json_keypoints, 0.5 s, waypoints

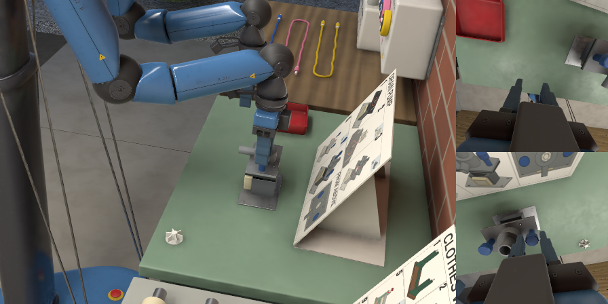R 496 -19 972, 0 -1 -100, -7 -100 1, 33. L 419 218 983, 0 0 -100, 0 -100 0, 40. Base. Camera 580 -1199 1717, -12 84 -53, 98 19 8
{"right": {"points": [496.0, -17.9, 1092.0, 497.8, 7.7, 971.9, 494.3, -44.8, 972.2]}, "left": {"points": [418.4, 217.9, 1102.6, 418.5, 187.9, 982.6, 418.5, 247.9, 982.6]}, "base": [0.0, 0.0, 0.000]}

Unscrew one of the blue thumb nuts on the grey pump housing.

{"right": {"points": [495.6, -18.0, 1091.9, 520.7, -10.1, 971.9, 470.7, -26.8, 971.9]}, "left": {"points": [418.6, 217.8, 1102.6, 418.5, 187.8, 982.6, 418.5, 247.8, 982.6]}, "base": [-0.2, 0.4, 0.000]}
